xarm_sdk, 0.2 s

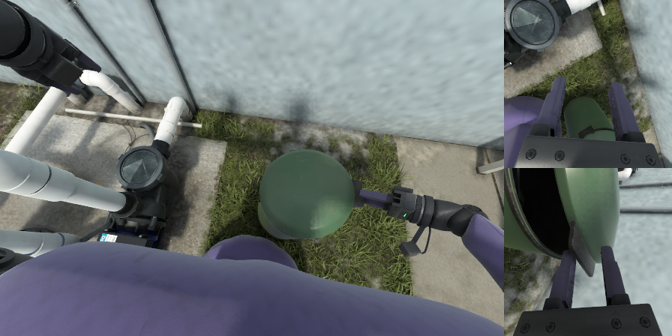R 343 -251 425, 23 88 -42, 15 39 91, 26. L 412 345 644, 37 18 -91, 82 -52 24, 44. Camera 195 9 901, 35 6 -93, 16 -99 0
right.set_servo_cartesian([343.5, -250.8, 425.4, 114.8, -2.4, 164.4])
right.set_gripper_position(321)
left.set_servo_cartesian([412.1, 345.0, 644.5, 165.5, -19.8, 62.8])
left.set_gripper_position(545)

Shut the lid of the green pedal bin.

right.set_servo_cartesian([341.6, -256.0, 393.9, 112.9, -4.1, 155.5])
right.set_gripper_position(320)
left.set_servo_cartesian([412.2, 345.1, 644.3, 165.6, -19.8, 62.7])
